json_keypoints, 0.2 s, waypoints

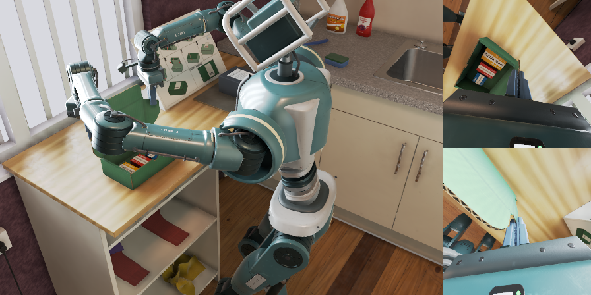R 495 -73 1071, 2 -1 -100, 79 -61 2, 2. L 553 174 1071, 2 -1 -100, 98 22 1, 2. Base. Camera -248 1047 1832, 33 -74 -59, -92 -40 -1
{"right": {"points": [492.7, -72.3, 1191.5, 485.8, -66.3, 1071.3, 503.4, -79.9, 1071.7]}, "left": {"points": [551.2, 175.3, 1190.8, 563.9, 176.6, 1070.9, 542.2, 171.7, 1070.6]}, "base": [0.0, 0.0, 0.000]}

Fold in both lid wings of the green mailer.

{"right": {"points": [473.8, -58.0, 1190.2, 476.0, -48.5, 1070.0, 486.2, -70.1, 1070.8]}, "left": {"points": [527.6, 169.9, 1189.5, 543.5, 175.7, 1070.1, 525.0, 160.5, 1069.3]}, "base": [-0.5, 0.1, 0.000]}
